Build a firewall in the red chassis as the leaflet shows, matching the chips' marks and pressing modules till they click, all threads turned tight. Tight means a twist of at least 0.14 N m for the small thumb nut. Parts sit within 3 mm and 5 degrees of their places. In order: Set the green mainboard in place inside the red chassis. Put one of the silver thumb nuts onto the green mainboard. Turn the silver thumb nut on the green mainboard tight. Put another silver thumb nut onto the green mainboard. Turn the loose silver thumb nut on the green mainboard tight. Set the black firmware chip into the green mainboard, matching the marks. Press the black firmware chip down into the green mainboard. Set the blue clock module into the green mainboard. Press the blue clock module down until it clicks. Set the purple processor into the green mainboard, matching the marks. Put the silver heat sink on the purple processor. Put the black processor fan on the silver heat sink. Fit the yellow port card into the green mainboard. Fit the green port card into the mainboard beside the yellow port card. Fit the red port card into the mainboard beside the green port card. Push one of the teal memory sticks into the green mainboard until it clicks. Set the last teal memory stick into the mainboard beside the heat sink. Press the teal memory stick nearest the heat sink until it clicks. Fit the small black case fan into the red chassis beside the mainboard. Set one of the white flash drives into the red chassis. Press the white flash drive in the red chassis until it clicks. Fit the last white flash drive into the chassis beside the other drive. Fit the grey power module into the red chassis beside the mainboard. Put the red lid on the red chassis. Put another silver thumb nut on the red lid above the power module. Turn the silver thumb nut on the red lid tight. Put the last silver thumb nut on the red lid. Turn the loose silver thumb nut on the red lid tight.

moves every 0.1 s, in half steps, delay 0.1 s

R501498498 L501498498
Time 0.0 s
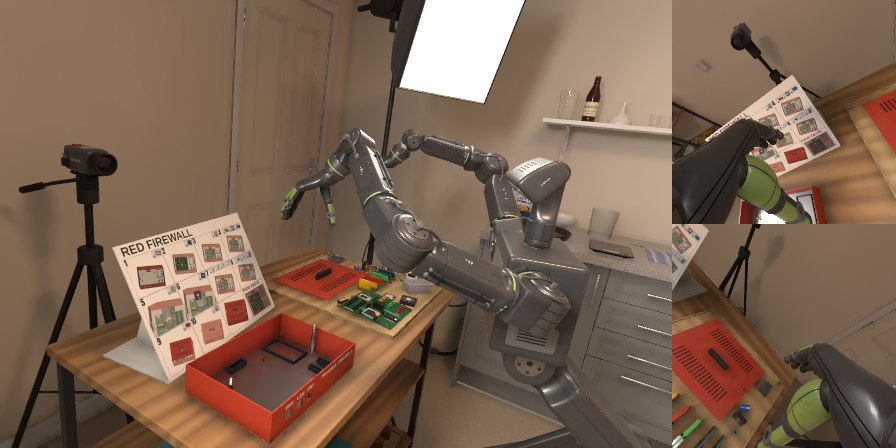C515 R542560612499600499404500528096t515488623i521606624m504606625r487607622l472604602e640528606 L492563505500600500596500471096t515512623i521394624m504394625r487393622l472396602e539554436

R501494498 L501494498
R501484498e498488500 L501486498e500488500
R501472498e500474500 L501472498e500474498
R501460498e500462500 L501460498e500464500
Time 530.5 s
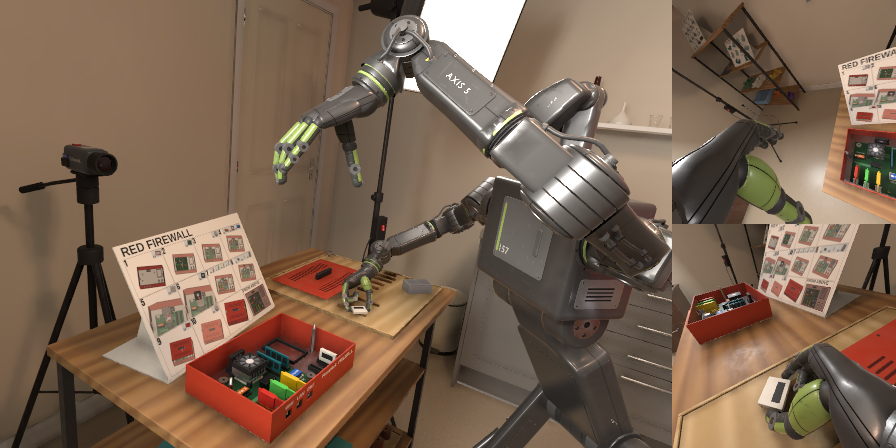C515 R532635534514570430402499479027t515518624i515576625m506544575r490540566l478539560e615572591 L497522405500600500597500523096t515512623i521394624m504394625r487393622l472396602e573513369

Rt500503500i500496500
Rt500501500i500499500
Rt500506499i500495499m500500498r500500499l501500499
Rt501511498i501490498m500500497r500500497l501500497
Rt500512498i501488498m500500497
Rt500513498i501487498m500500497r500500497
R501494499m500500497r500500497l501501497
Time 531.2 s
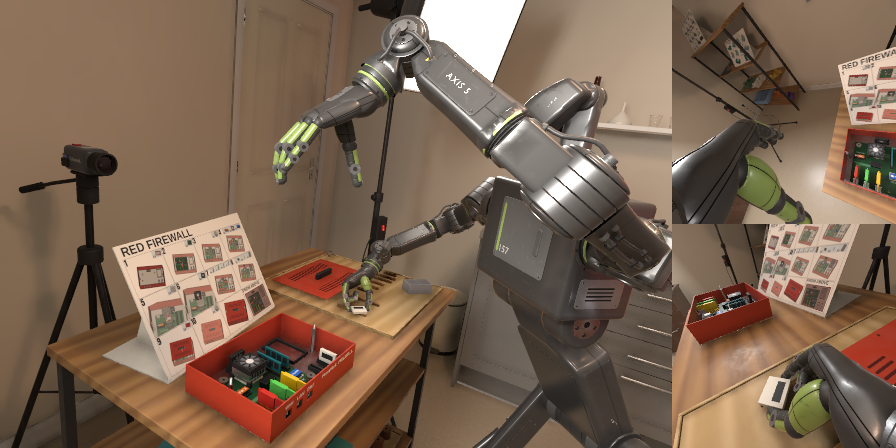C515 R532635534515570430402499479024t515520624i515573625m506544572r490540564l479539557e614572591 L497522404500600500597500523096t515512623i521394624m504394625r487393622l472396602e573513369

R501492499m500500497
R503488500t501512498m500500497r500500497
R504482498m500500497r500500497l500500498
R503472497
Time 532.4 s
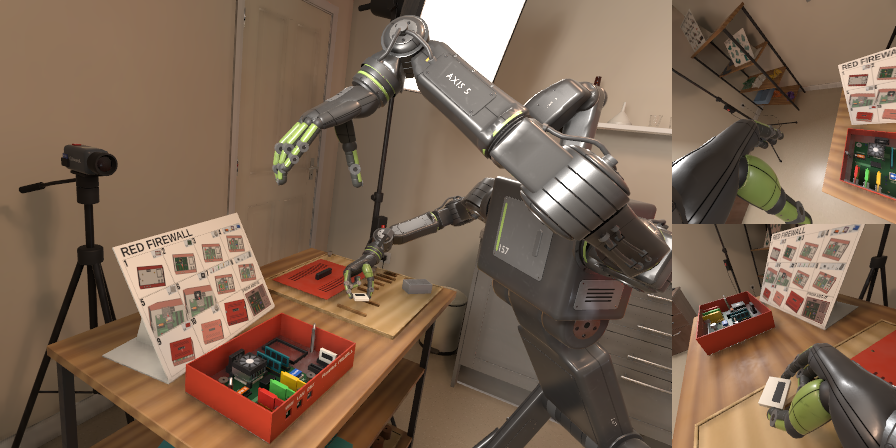C515 R532625534514570430402499479024t515520624i515573625m506545562r490542557l478541551e616566593 L497522404500600500597500523096t515512623i521394624m504394625r487393622l472396602e573514369

R498498490510492509500e497506497
R494496483518486519500e496512496
R492494479519482523500e490506499
R492494479519482523500
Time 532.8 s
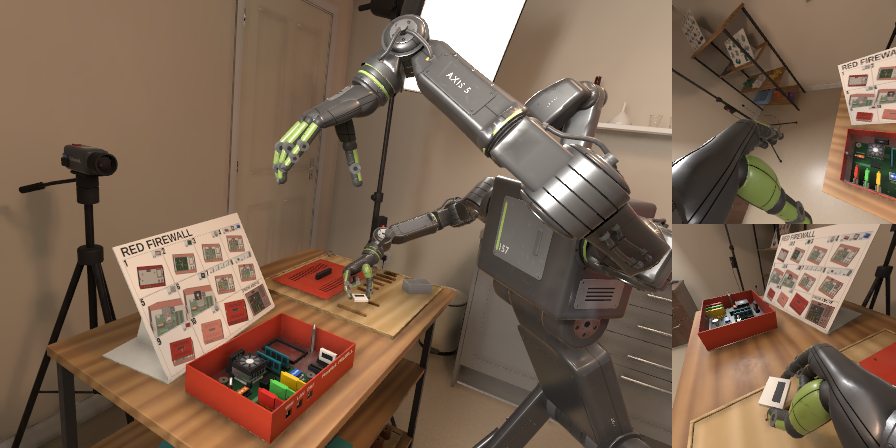C515 R531625532512577438405492471024t515520624i515573625m506545562r490543556l478542551e615567593 L497522405500600500597500523096t515512623i521394624m504394625r487393622l472396602e573513369

R492494479521482522500
R494496480521482522500
R495496479519482523500
R495496479521482525500
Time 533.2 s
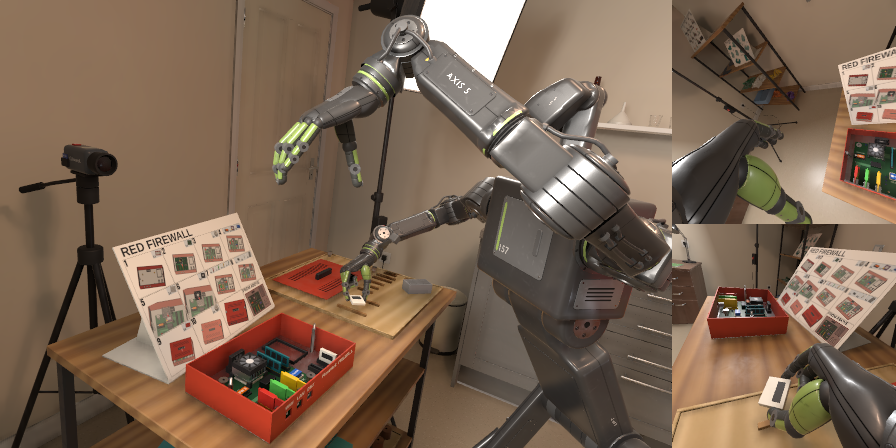C515 R528625528506587452412483457024t515520624i515573625m506545562r490543556l478542551e610565594 L497522404500600500597500523096t515512623i521394624m504394625r487393622l472396602e573513369

R493496478521482525500
R495496479521482522500
R494496480521482522500
R494498480519482523500
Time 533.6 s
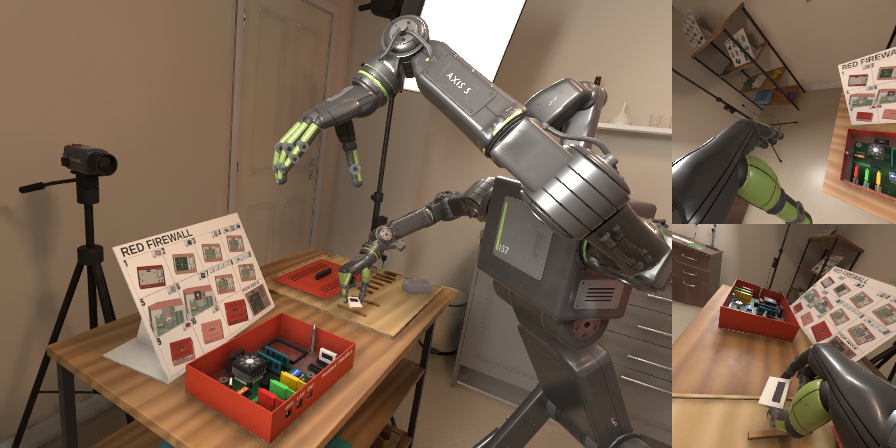C515 R526625524496594467422476442024t515520624i515573625m506545562r490543556l478542551e604560595 L497522404500600500597500523096t515512623i521394624m504394625r487393622l472396602e573513369

R495496479519482523500e479496499
R495496479521482522500e480500498
R495496479521484522500e480500498
R494498480519484523500
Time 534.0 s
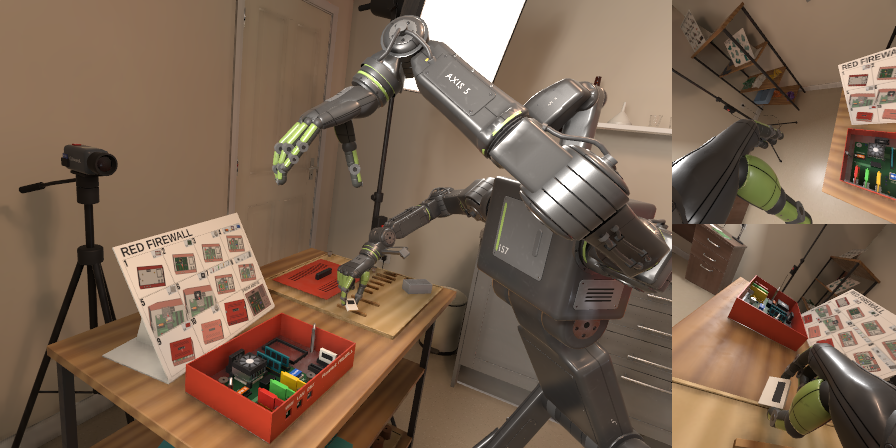C515 R524625521484597480435474428024t515520624i515573625m506545562r490543556l478542551e600560595 L497522405500600500597500523096t515512623i521394624m504394625r487393622l472396602e573513369

R495498479519482523500
R495498479522482523500
R496498480522482523500
R496498480519482523500
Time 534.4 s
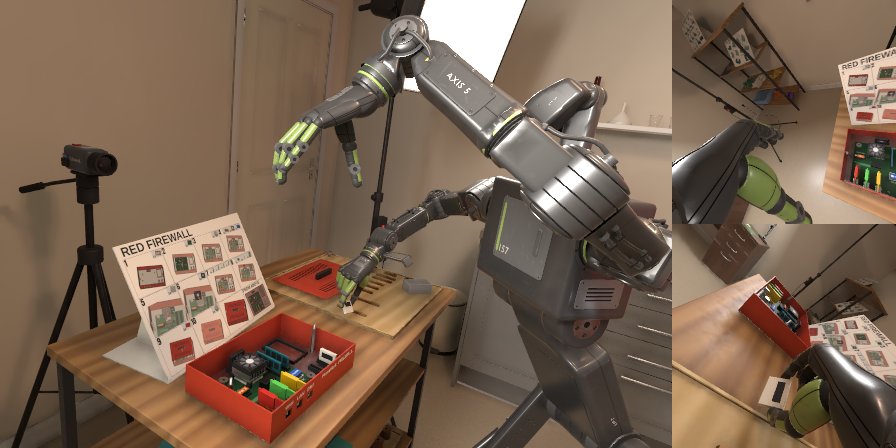C515 R521625517469595492450477417024t515520624i515573625m506545562r490543556l478542551e598565593 L497522404500600500597500523096t515512623i521394624m504394625r487393622l472396602e573513369

R495498482519482523500
R494498480519482523500
R494500480521482522500
R496500480521482522500
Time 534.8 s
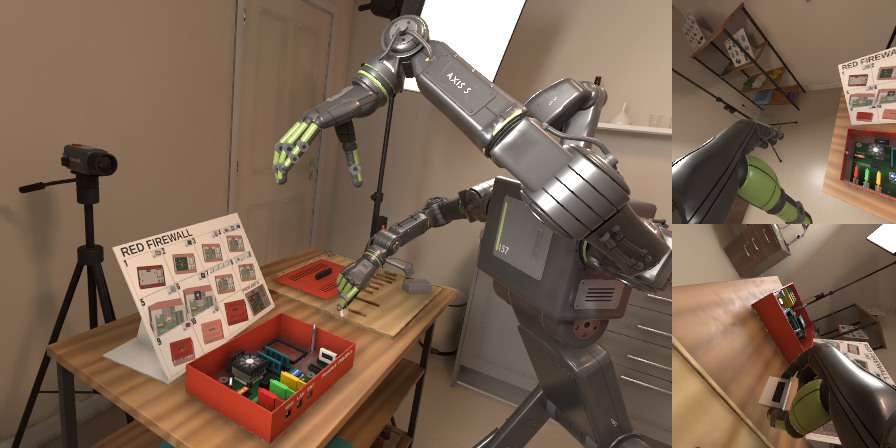C515 R519625513454589501465483408024t515520624i515573625m506545562r490543556l478542551e597571591 L497522404500600500597500523096t515512623i521394624m504394625r487393622l472396602e573513369

R496500480519482523500
R496500480519482523500
R495500482521482522500
R495502485519482520500
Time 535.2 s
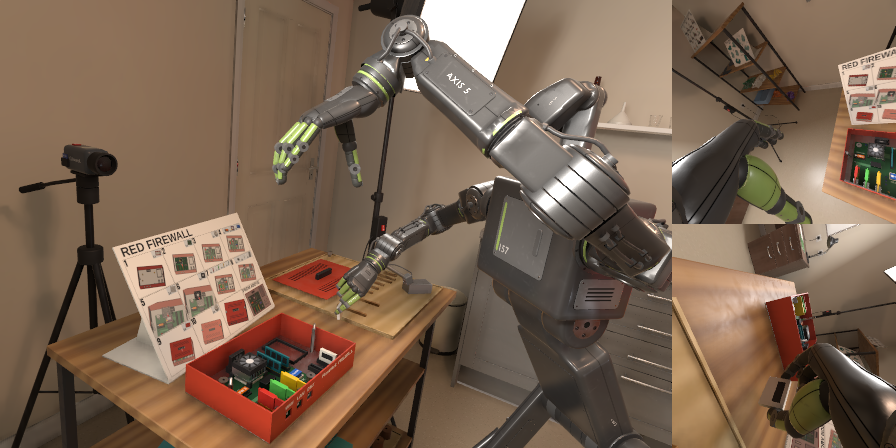C515 R517625510439579507480493402024t515520624i515573625m506545562r490543556l478542551e596576588 L497522404500600500597500523096t515512623i521394624m504394625r487393622l472396602e573513369

R498514490512488514500
R501526496
R501526499
R503518500
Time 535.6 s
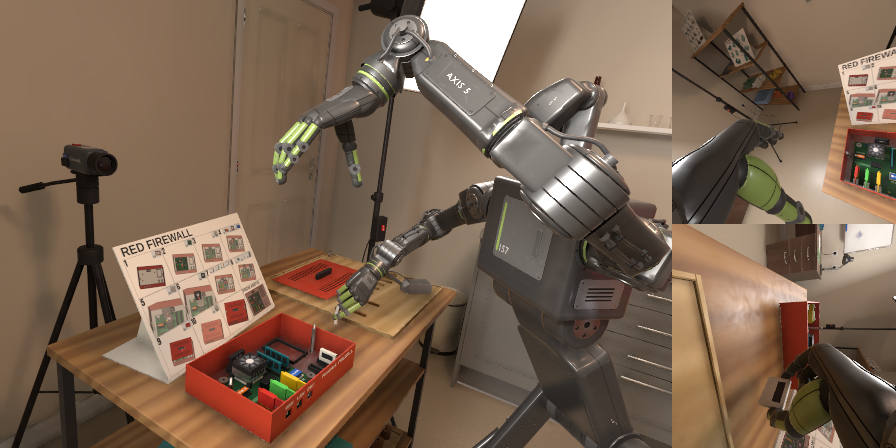C515 R516629508432573508488499401024t515520624i515573625m506545562r490543556l478542551e596580586 L497522404500600500597500523096t515512623i521394624m504394625r487393622l472396602e573513369

R504508498
R504502498
hold
R501498499
